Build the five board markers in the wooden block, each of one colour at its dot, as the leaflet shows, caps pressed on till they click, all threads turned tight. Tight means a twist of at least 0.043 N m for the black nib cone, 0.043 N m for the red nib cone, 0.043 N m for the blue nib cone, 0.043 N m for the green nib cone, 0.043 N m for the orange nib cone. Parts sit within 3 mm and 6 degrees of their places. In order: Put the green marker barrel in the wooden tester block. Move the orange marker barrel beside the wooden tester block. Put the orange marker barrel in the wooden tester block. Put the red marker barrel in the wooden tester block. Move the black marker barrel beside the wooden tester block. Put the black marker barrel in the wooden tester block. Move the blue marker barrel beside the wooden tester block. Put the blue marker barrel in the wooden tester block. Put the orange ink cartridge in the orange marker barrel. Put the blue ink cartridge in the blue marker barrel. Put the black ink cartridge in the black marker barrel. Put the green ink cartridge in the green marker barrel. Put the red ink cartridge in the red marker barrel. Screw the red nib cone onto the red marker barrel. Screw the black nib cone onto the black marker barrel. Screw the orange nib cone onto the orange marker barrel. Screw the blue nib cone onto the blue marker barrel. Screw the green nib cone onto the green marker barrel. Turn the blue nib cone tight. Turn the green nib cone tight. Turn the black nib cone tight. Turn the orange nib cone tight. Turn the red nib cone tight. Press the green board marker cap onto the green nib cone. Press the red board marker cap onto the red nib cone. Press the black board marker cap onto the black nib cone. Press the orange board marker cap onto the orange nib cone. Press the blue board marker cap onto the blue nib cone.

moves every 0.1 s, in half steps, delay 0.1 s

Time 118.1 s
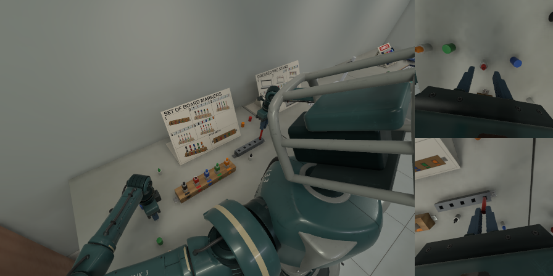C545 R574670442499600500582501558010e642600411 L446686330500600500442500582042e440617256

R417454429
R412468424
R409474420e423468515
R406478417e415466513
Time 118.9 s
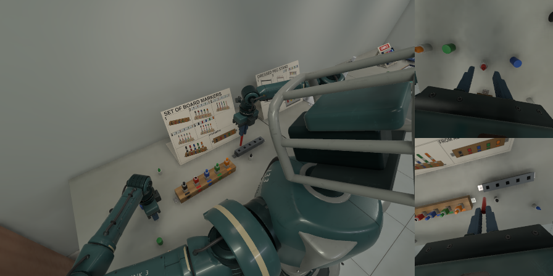C545 R539656411500600500582500558010e613588416 L446686330500600500442500582042e440616256

R406488417
R406490419e395484474
R406492417e393488466
R406492419e398492459
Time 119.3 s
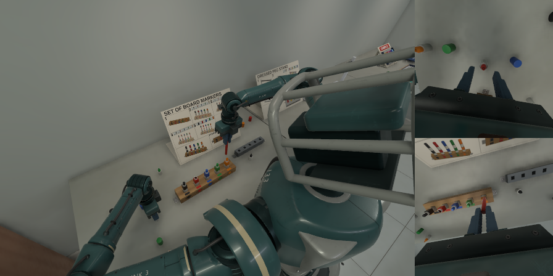C545 R519653394500600500582500558010e591585413 L446686330500600500442500582042e440616256

R406496417e399498451
R406498419
R411504422
R421510432
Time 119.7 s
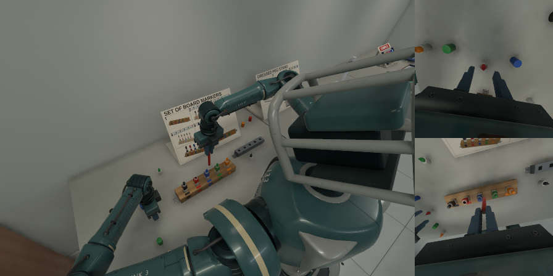C545 R499652376500600500582500558010e568585403 L446686330500600500442500582042e440616256

R448518453
R473518479
R491512498
hold
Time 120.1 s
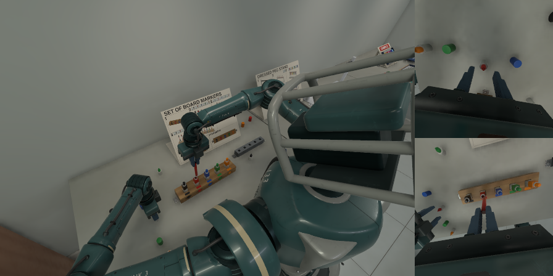C545 R487655365500600500582500557010e556588394 L446686330500600500442500582042e440616256

hold
R500500500
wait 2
R500506500498500502500 L500514500
R500514502497500505500 L500532498500502502500
